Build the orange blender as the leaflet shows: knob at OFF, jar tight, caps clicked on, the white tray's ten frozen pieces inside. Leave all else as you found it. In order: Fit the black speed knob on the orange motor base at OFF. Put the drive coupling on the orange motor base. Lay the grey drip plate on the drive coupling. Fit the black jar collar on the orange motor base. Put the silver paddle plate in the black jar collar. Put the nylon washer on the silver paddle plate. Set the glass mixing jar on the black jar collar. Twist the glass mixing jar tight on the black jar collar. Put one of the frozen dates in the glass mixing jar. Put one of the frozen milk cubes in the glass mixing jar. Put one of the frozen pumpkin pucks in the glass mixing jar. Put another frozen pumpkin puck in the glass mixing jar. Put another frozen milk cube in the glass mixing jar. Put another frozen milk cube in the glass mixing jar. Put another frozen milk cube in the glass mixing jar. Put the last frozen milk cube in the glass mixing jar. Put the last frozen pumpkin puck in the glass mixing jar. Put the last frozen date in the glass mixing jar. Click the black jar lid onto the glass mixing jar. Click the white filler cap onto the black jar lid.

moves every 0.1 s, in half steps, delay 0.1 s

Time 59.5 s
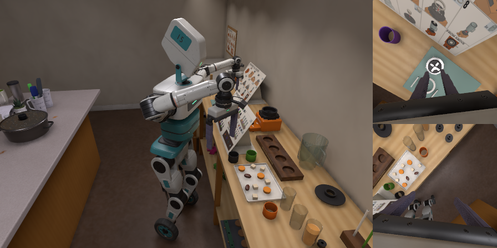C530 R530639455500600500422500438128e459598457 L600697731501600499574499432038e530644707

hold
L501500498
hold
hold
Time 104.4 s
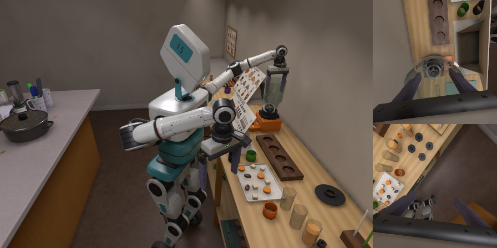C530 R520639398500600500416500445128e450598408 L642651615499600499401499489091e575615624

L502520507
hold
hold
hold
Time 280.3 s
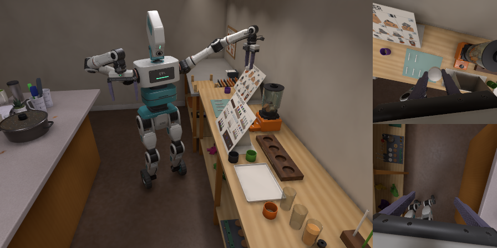C530 R402639567500600500400500495128e347597611 L613630680500600500542500409044e557596717

B541500500
B551500500
B558500499
B561500499
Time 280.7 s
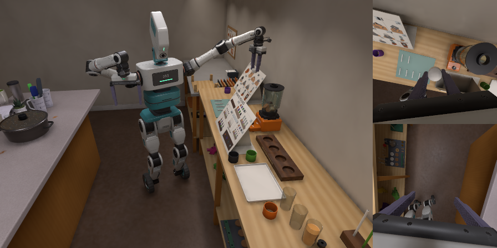C530 R411639550500600500400500495128e354597596 L622630663500600500542500409044e565596703

B563500500
B562500500
B558500500
B551500499
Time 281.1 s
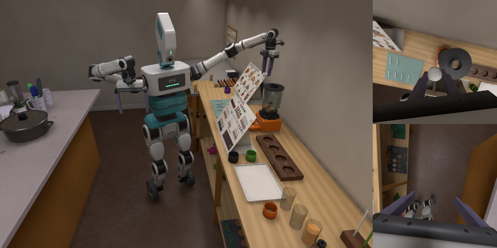C530 R424639525500600500400500495128e367597572 L635630638500600501542501409044e577596678

B543500499
B532500500
B520500500
hold
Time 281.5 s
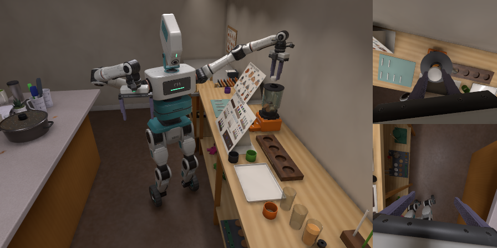C530 R432639511500600500400500495128e376597554 L642631623500600501542501409044e586596660

hold
hold
hold
hold
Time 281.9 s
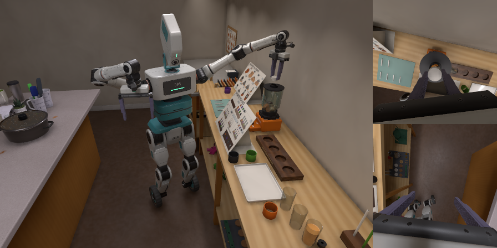C530 R432639510500600500400500495128e377597553 L643630622500600500542500409044e587596659

hold
hold
L500494500
L501492498
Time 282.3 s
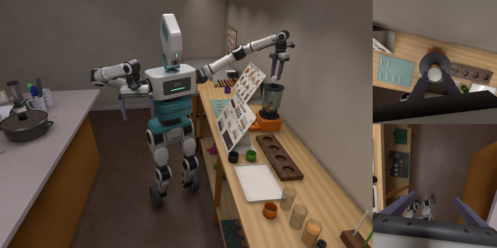C530 R432639510500600500400500495128e377597553 L643630622500600500542500409044e587596659

L501506498
L501520498
L500516500
hold
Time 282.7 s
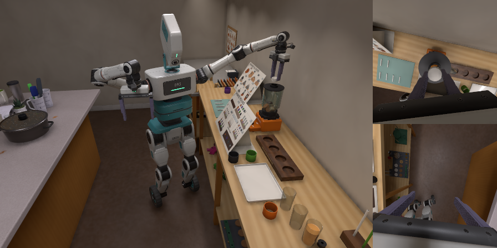C530 R432639509500600500400500495128e377597553 L643631621500600501542501409044e588597659

hold
L500500500
hold
hold
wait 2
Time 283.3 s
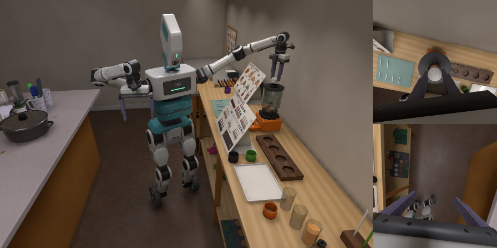C530 R432639509500600500400500495128e377597553 L643632621500600500542500409044e588597660

hold
L499500502
hold
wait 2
L499518502
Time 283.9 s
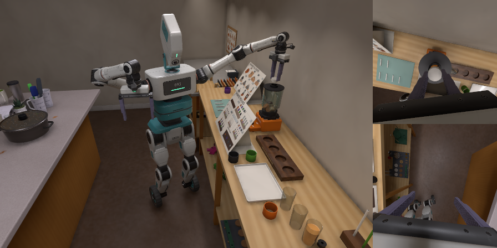C530 R432639509500600500400500495128e377597553 L643632621500600500542500409044e588597661

L501534503e514524530
L501538503e516530528
L502536501e514530521
L500536500
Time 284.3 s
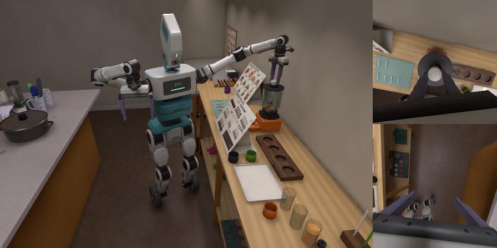C530 R432639510500600500400500495128e377597553 L643638622500600500542500409044e590601665

L499538502
L499540502499500502500
hold
hold
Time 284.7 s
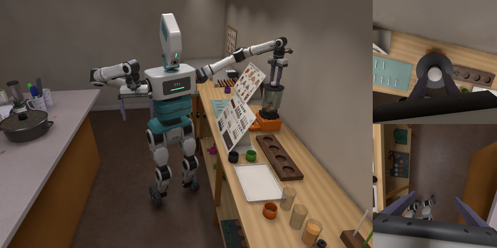C530 R432639510500600500400500495128e377597553 L643640621503600499542498409044e591603668

L499540504
L499540504502500507500
hold
L499538502
L499528502
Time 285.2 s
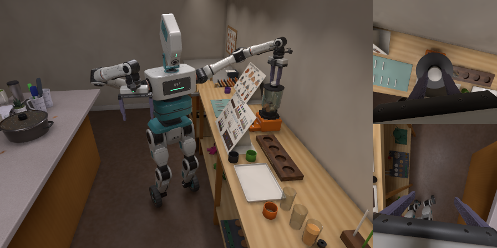C530 R432639510500600500400500495128e377597553 L643640621503600499542498409044e591604668

L497516501
L497506501
L496496501
L496494501
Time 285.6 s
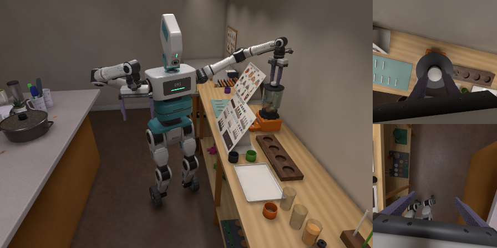C530 R432639509500600500400500495128e377597553 L643640621501600499542498409044e591603668

hold
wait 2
L496494501504500501520
hold
hold
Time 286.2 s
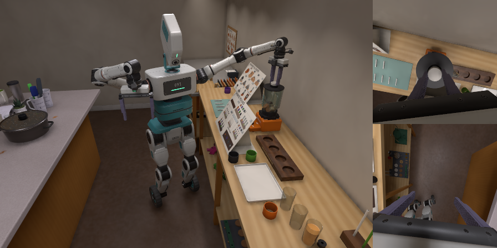C530 R432639509500600500400500495128e377597553 L643640621501600499542499409044e591603667

hold
hold
L499502502501500503500
L501492503
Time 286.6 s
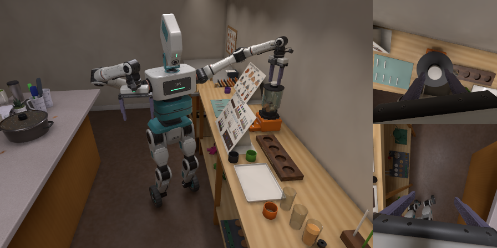C530 R432639509500600500400500495128e377597553 L643639621500600500542500409064e591602666

L500470500
L479460493501500498506e485472493
L445468482e484474524
L419484476500500500513e490486543
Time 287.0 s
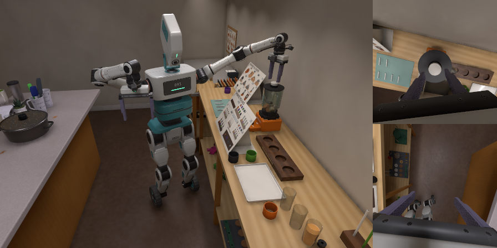C530 R432639509500600500400500495128e377597553 L639633620500600500542500409064e589599664

L408500473e497500543
L405510469499500502520e501510536
L403512469e505514525
L402512471499500502506e506514514
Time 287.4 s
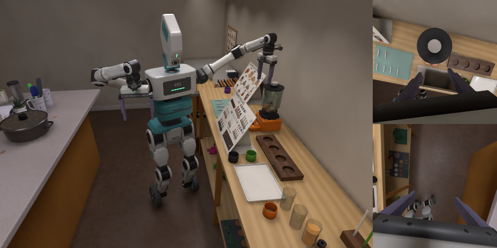C530 R432639509500600500400500495128e377597553 L620633614501600500542500409084e588598673

L402510471e504510506
L403510469499500502507
L403510469
L414510472499500502503e502500486
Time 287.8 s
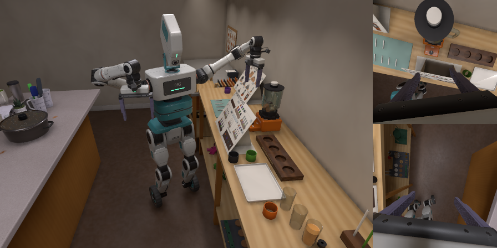C530 R432639509500600500400500495128e377597553 L598635608501600500542500409097e588600675

L433508479
L460506487
L483502494
hold
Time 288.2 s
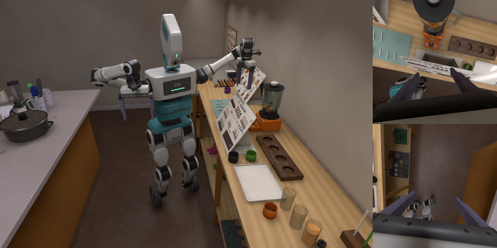C530 R432639509500600500400500495128e377597553 L586636604501600500542500409100e588599672

L500500500499500502500
hold
hold
hold
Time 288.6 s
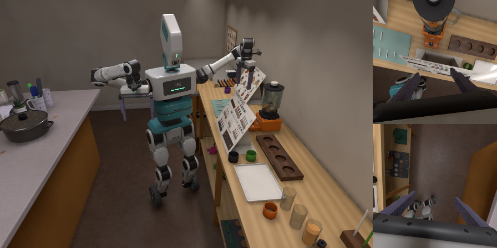C530 R432639509500600500400500495128e377597553 L586636604500600500542500409100e588599672

hold
hold
hold
hold
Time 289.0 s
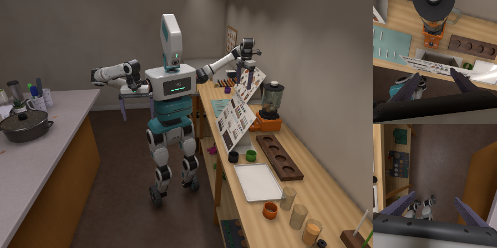C530 R432639509500600500400500495128e377597553 L586636604500600500542500409100e588599672

hold
hold
hold
hold
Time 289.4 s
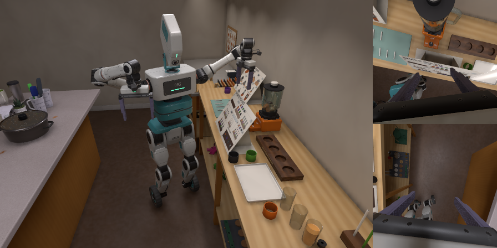C530 R432639509500600500400500495128e377597553 L586636604500600500542500409100e588599672

done
